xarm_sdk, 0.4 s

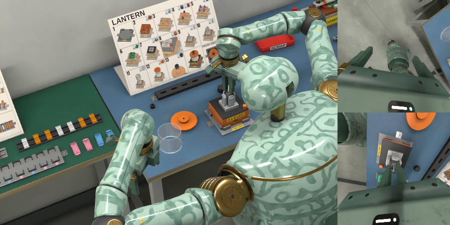R 473 -193 141, -1 0 -100, 99 14 -1, 14. L 350 299 217, 0 0 -100, 32 -95 0, 110. Base. Camera -483 887 1471, 54 -46 -71, -69 -72 -7
right.set_servo_cartesian([472.5, -193.1, 141.2, -179.7, 0.0, 98.3])
right.set_gripper_position(112)
left.set_servo_cartesian([349.9, 298.7, 217.4, 179.8, 0.0, 18.9])
left.set_gripper_position(850)
base.move(0.0, 0.0, 0.0)

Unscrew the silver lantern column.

right.set_servo_cartesian([472.6, -193.2, 141.4, -180.1, 0.0, 44.9])
left.set_servo_cartesian([349.9, 298.7, 217.3, 179.8, 0.0, 18.9])
base.move(0.0, 0.1, 0.0)
